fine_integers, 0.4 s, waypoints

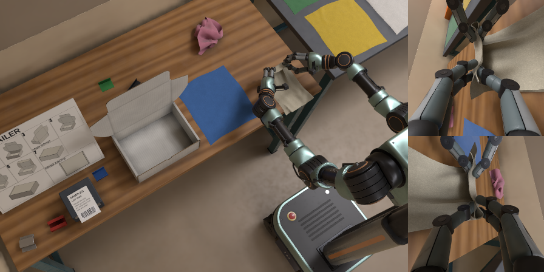R 649 -50 878, 64 64 -42, 55 0 83, 0, tips 0 -7 147, 12 7 148, -12 7 148. L 650 31 875, 59 -70 -40, -56 1 -83, 0, tips 0 7 146, 12 -4 148, -12 -6 147. Base. Camera 75 860 2476, 28 -25 -93, -55 -83 6
64912,-4978,87757,13944,20638,15620,0,0,-749,14695,1152,718,14823,-1151,669,14765,65037,3051,87537,-13555,21179,-16253,0,0,662,14623,1151,-447,14796,-1151,-592,14707,0,0,0

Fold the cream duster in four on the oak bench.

64674,-4941,87827,13946,20638,15620,0,0,713,14057,1152,-501,14288,-1151,-371,14325,64731,3036,87653,-13550,21177,-16252,0,0,-558,14029,1152,675,14274,-1152,281,14291,-3,-2,-1
